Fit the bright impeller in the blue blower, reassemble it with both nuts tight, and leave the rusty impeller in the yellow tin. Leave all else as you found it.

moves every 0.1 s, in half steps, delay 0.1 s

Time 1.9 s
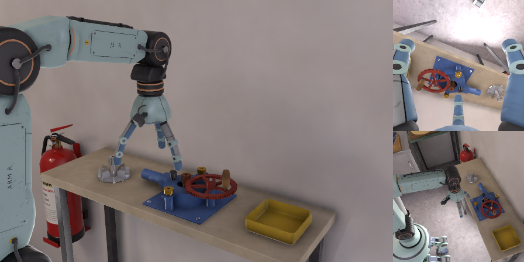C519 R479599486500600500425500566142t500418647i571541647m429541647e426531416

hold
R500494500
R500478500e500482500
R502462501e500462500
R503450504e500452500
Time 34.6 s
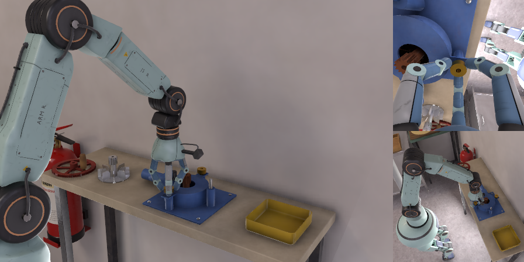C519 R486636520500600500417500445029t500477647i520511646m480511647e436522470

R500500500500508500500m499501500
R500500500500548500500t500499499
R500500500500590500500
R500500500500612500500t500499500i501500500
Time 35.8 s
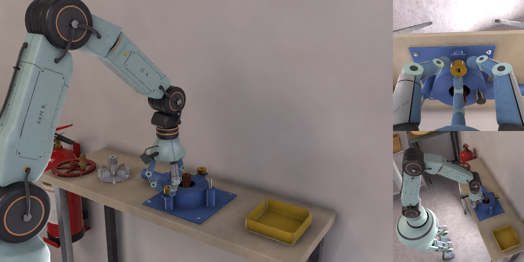C519 R486636520500600500480500598033t500475647i522512646m479512647e436522470

R500500500501614498500
R500500500500614500500
R500500500500614500500
R500500500500612500500
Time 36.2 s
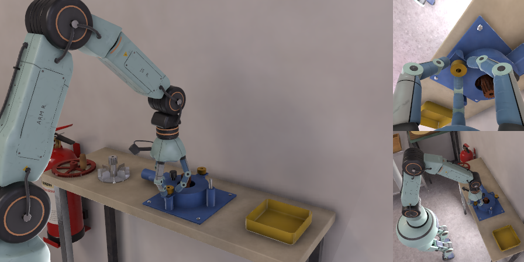C519 R486636519500600500562500579033t500475647i522512646m479512647e436522470

R500500500500614500500
R500500500500614500500
R500500500500614500500
R500500500500614500500
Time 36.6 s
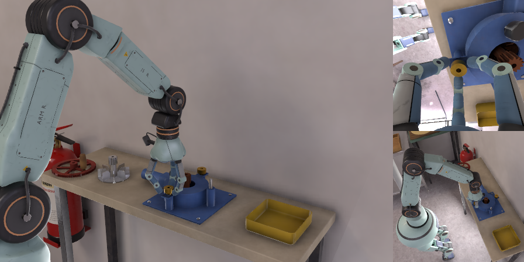C519 R486636520500600500600500505033t500475647i522512646m479512647e436522470

R500500500500614500500
R500500500500614500500
R500500500500614500500t500505500i496498500m505497500
R500500500500612500500
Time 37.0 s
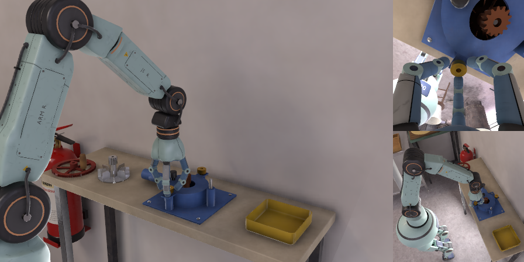C519 R486636520499600500569501428033t500475647i522512646m479512647e436522470

R500500500498606499500t500505500i496498500m505497500
R500500500498568499500t500505500i496498500m505497500
Rt500502499i499500500m502498499
R500500500501504498500t500507497i492496496m509494495
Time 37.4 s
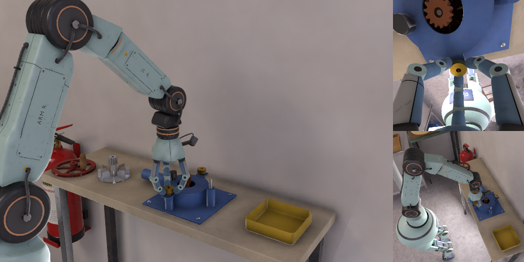C519 R486636520500600500515500401025t500480648i518510647m483510648e436522470

Rt500513494i485492492m516490491
Rt500516492i481490489m520488488
R500500500500492500500m519488488
R500500500500452500500
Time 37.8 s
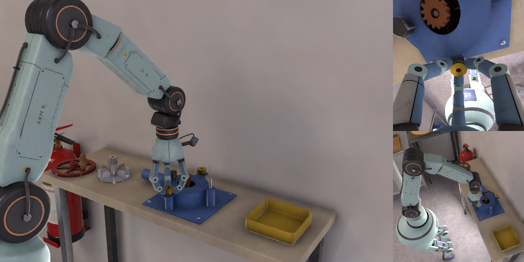C519 R486636520500600500515500401022t500481646i517510646m484510647e436522470

R500498500500410500500m518488489
R500498500500390500500t500514493i483489490m519489489
R500498500500384500500
R500498500500386500500
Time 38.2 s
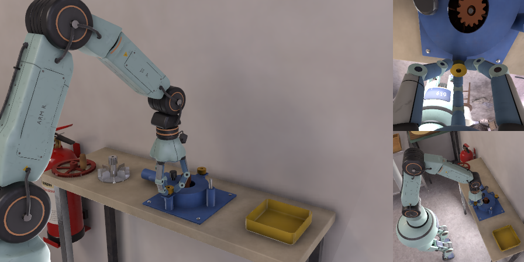C519 R486636520500600500572500431021t500481646i516511646m484509647e436522470

R500498500499386502500
R500498500499384502500i484488490m520490488
R500498500500384500500
R500498500500384500500
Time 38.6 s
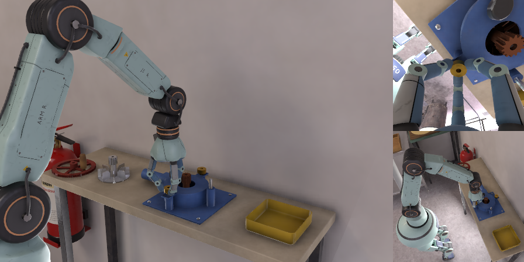C519 R486636520500600500599500510021t500481646i516510646m484509647e436522470

R500498500500386500500
R500498500500386500500
R498498499500386500500
R498498499500386500500
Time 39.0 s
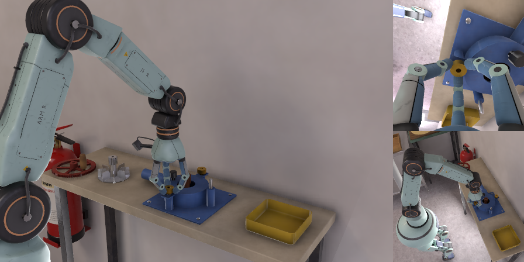C519 R486636520500600500558500582021t500481646i516510646m484509646e436522470

R500498500499386502500
R500498500499386502500
R498498499500384500500
R498498499500386500500i484488491m520491489
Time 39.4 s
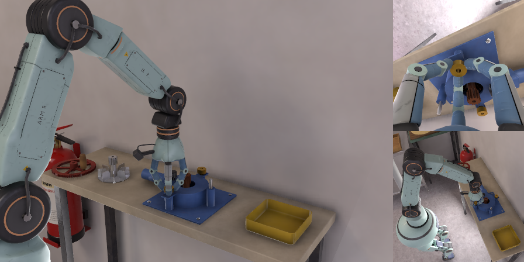C519 R486636520500600500476500597021t500481646i516510646m484509646e436522470

R498498499500384500500
R500498500500386500500
R500498500500386500500
R498498499500384500500
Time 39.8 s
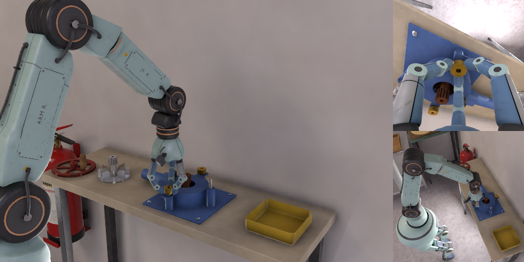C519 R486636520500600500411500545022t500481646i517510646m484510646e436522470

R498498499500386500500
R500498500500390500500
R500498500500400500500t500511495i488491493m515492492
R500498500500434500500t500504499i496497498m505497498
